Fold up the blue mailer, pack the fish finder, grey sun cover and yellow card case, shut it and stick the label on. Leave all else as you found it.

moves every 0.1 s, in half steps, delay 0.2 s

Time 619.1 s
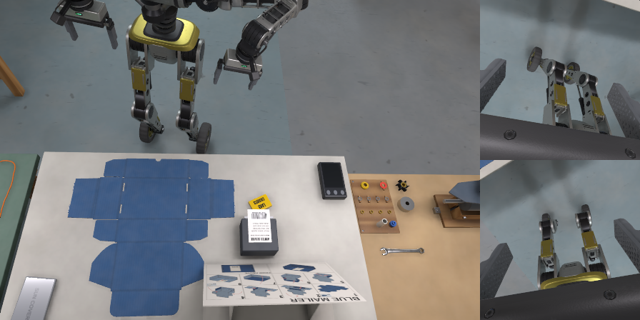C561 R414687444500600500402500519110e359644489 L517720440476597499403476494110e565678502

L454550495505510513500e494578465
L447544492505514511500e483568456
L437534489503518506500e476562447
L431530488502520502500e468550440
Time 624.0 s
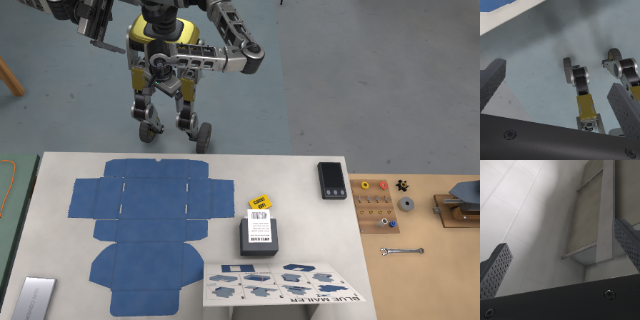C561 R446652420587487452527430567110e339669485 L461736432500600500419500559110e528699452

R419596449591546458500e479538506
R419612467591546462500e481532508
R423624487588546466500e481530510
R428630510586546471500e483528510
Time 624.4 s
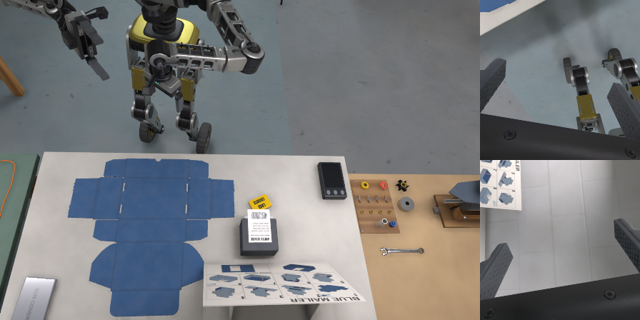C561 R429670407562508422507400496110e335677486 L461736432500600500419500559110e528698452

R432630531583546477500e485526510
R436626549578544483500e485522512
R441616564574542488500e485522512
R443606576569540494500e487526511
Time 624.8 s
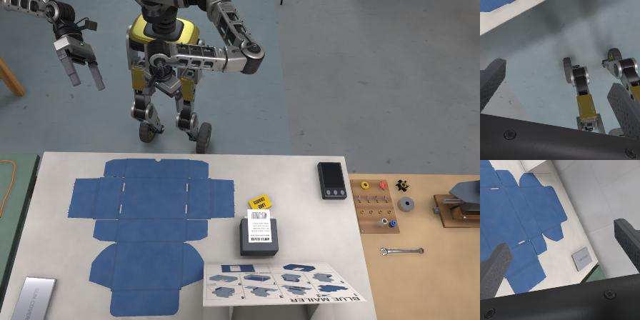C561 R413699411539549422475425439110e331684489 L461736432500600500419500559110e528699452

R448594585565536497500e489524511
R452580589560534503500e489518511
R456566590556530506500e493514509 Le500498500
R460552586549526508500e493512509
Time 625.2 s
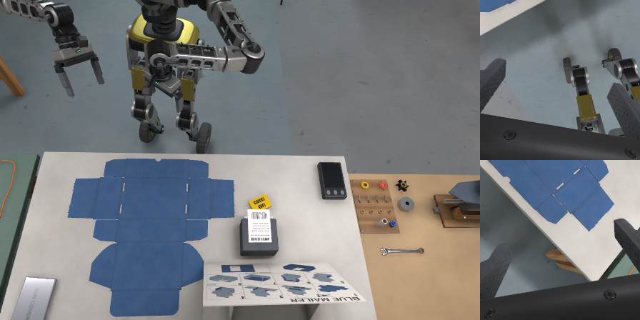C561 R401721429523582448450464421110e327689492 L461736432500600500419500559110e528698452

R463540582543522509500e493512509
R465528575537518510500e495512508
R469522565533516512500e495510506
R474516553527514511500e496506504
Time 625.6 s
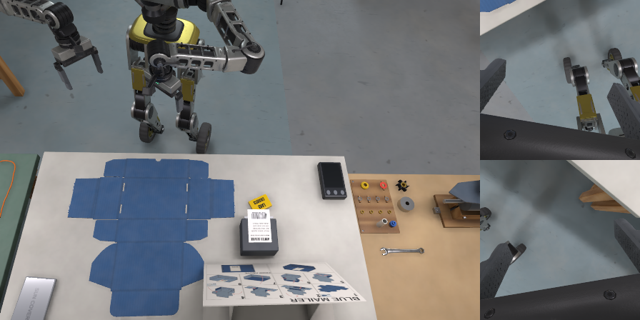C561 R392732448510597478436489424110e325693494 L461736432500600500419500559110e528698452

R479510544521510508500e495506506
R484506534515506508500e500504502
R489504523511504505500e500506500
R495502511e498504502
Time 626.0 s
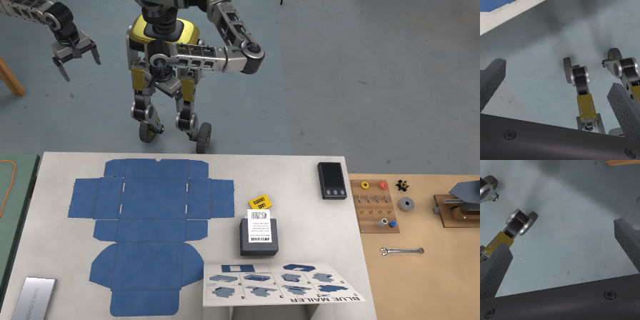C561 R387735459502600496429498429110e324695496 L461736432500600500419500559110e528698452

hold
R500500500502500500500
hold
hold
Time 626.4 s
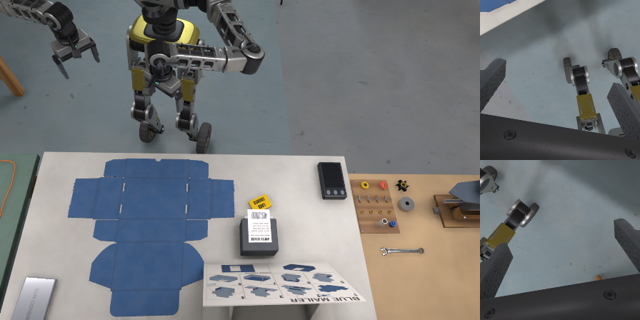C561 R386736462500600500428500430110e324695496 L461736432500600500419500559110e528699452

B500500501
B500500510
B500500527
B500500544
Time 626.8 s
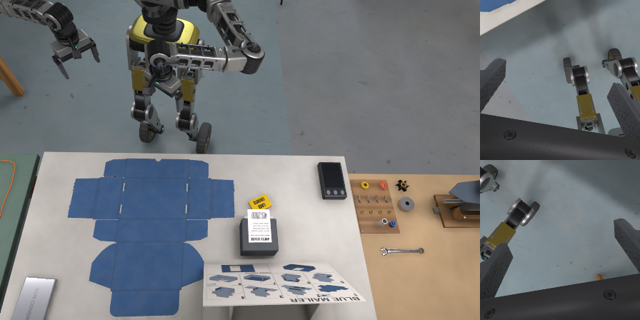C561 R386736462500600500429501430110e324695496 L462736432500600500419500558110e528699452

R502498498 L504500501 B500500555
B500500559
B500500555
B500500545
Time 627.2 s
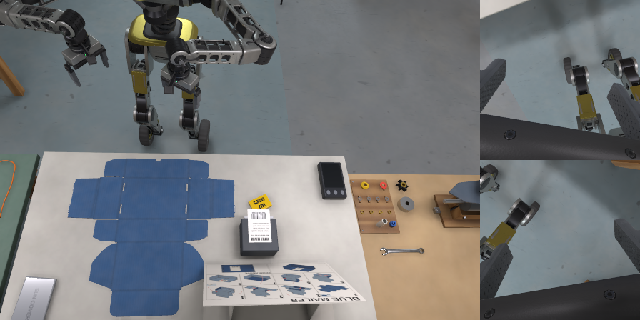C561 R398736454500600501439501421110e330695482 L477736436500600500411500546110e538699463

B500500529
L498500499 B501500511
R497502501 L496500499 B508500500
B520500497
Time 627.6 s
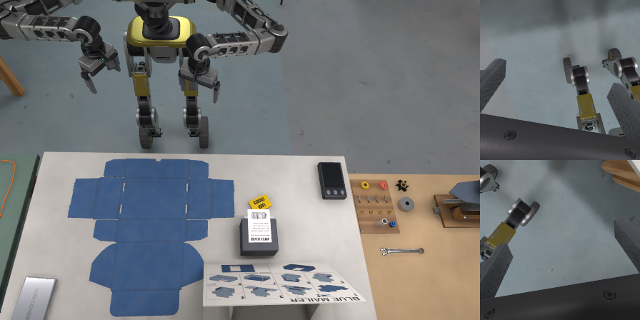C561 R409736450500600501449500414110e340695467 L489736441500600500406500535110e548699478

B534500497
B545500497
B553500497
B558500496
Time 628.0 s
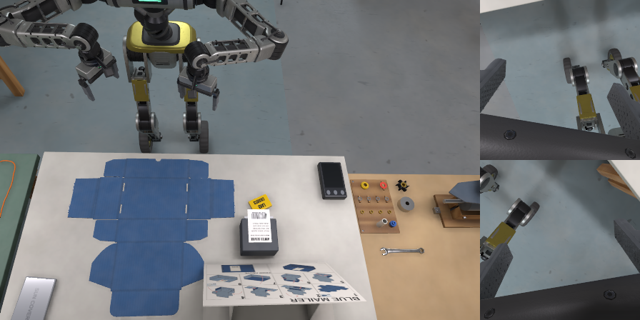C561 R408736440500600500448500414110e340695459 L489736430500600500407500536110e549699469

B560500496
B559500496
B555499496
B548499497
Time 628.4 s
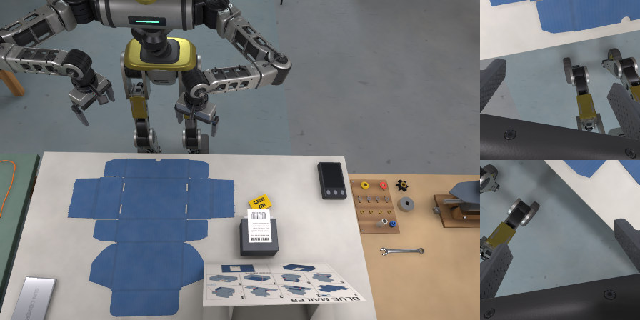C561 R409736414500600500447500415110e340695436 L489736403500600500407500537110e549699443

B538500498
B526500498
B513500499
hold
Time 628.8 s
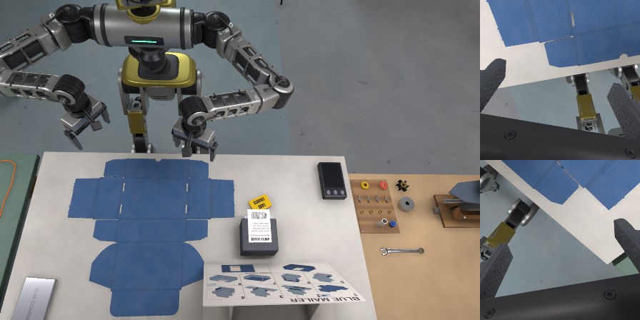C561 R409736394500600501447501415110e341695415 L489736383500600500408500538110e550699420

hold
hold
hold
hold
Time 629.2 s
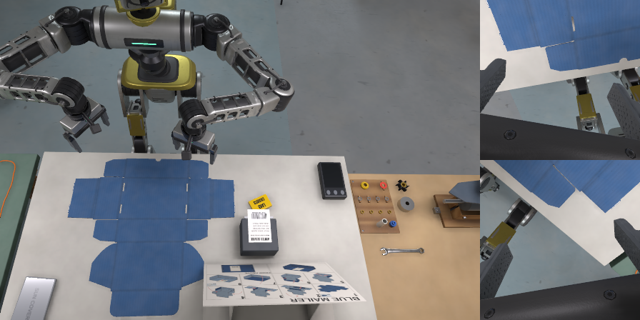C561 R409736393500600500447500415110e341695412 L489736382500600500408500538110e550699416

hold
hold
E493511
E477536
E457567
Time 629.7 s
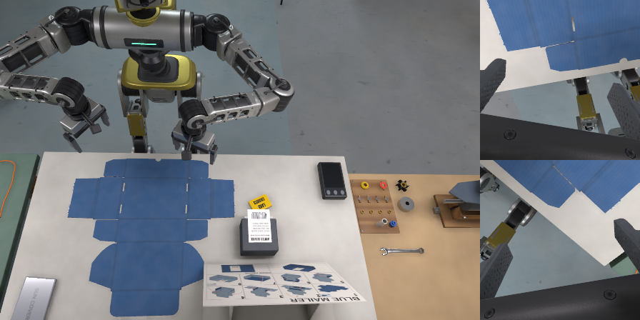C561 R409736393500600500447500415110e341695412 L489736381500600500408500538110e550699416

E443588
E442590
E455569
hold
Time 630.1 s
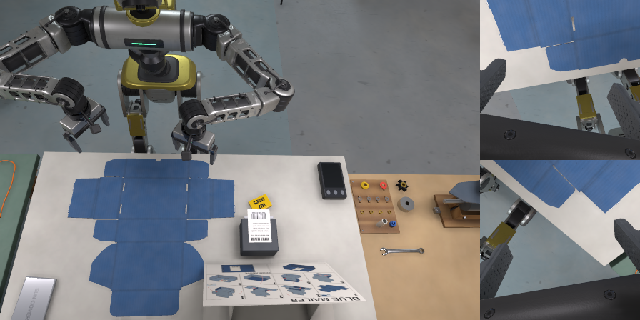C561 R409736393500600500447500415110e341695412 L489736381500600500408500538110e550699416

hold
hold
hold
hold
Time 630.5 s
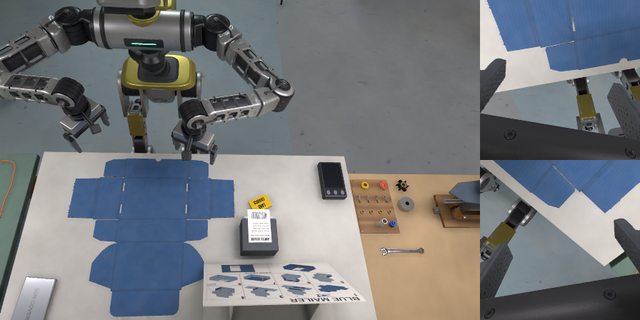C561 R409736393500600500447500415110e341695412 L489736381500600500408500538110e550699416

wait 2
R526538501498486500500 L475538483502490510460
R552576504498474500500 L449576464503482522460
R562588502498470502500 L444592456505480526460
R562586502498468500500 L444590458505478526460
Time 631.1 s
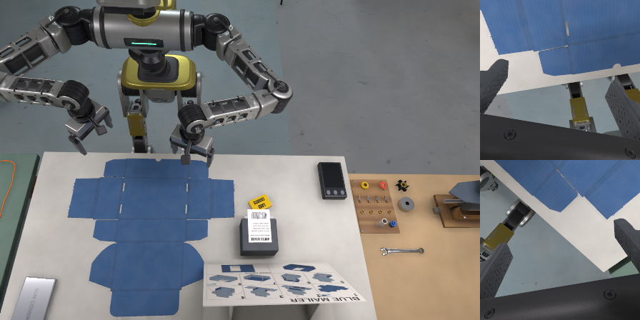C561 R413742393500600500453500412110e342697410 L485741379495600501406495534089e549700416

R562586504498468500500 L442588460503476524460
R562586504496470500500 L440588458503478524465
R562586504496470500500 L442588456503478526500
R560586504496468500500e557536484 L444588456503478526500
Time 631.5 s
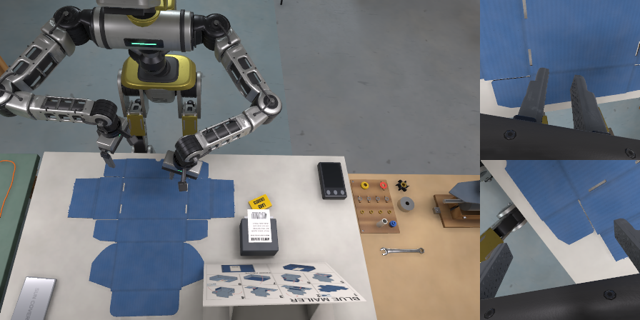C561 R427761394499600498475498403110e354707404 L473761370476597502405476517011e543713414

R560586502498468500500 L442586456503478526500
R558578502498472500500 L446580460503478524500e456544498
R536548501498482498500 L467550475501486516500
R510514500498494498500
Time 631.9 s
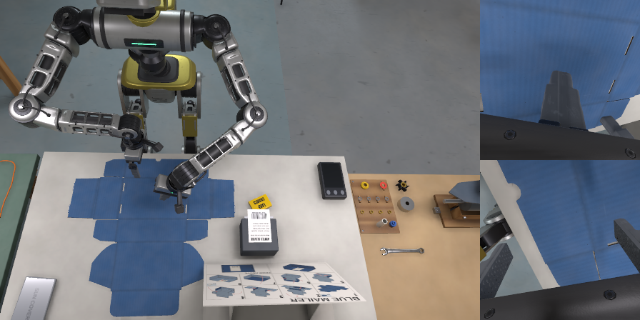C561 R440780395499600497499497400110e367716400 L460780360457590500410457500000e533725413

hold
L500500500
R500504498 L500506500
R500522498 L500526500
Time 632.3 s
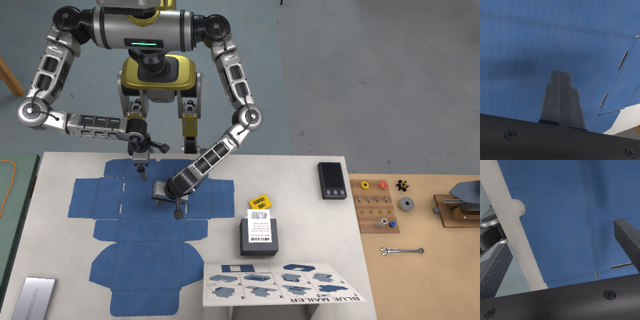C561 R443784395500600496504496400110e371719400 L457784358453588499412453497000e530728413

R500538496 L500544500
R500536492 L500540500
R500524490 L498526500
R500512488 L500520500
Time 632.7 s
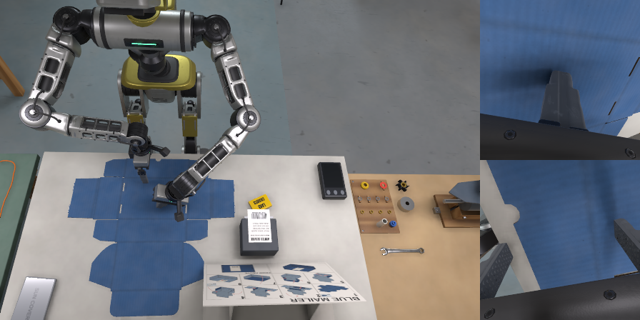C561 R443790394500600496504496400110e372721401 L457790358453588499412453497000e529730414

R501504484
R501502478
R501502480
R501502486
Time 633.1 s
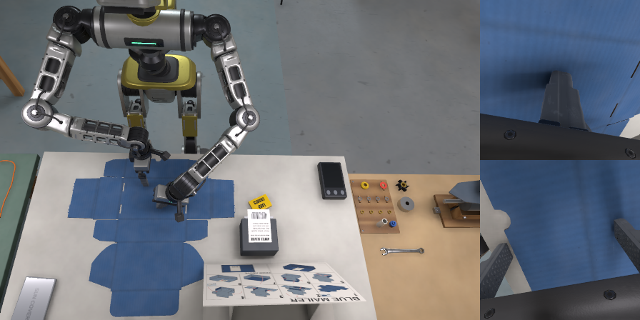C561 R443792392500600497504497400110e373722401 L457791358452588498412452497000e528731414

R501500486
R500496488
R500492488
R500486490
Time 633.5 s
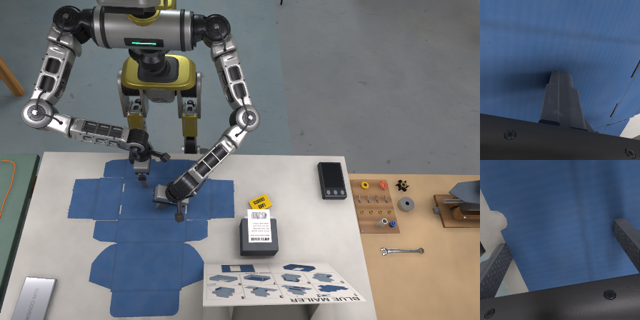C561 R443792391500600497504497400110e373722401 L457791357452588498412452497000e528731414

R500484490
R498488490498506500500
R496494492498512498500 L500518504502500498500
R496498492499510484500
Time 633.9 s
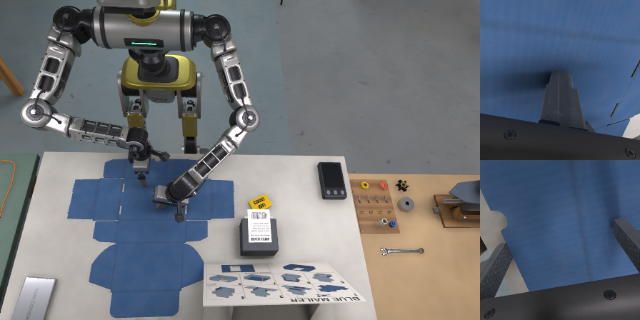C561 R443790391500600497504497400110e372721400 L457791357452588498412452497000e528731414

R500500492497502470500
R500502492497500464500
R500500492497500464500 L500518506
R502498490499494478500
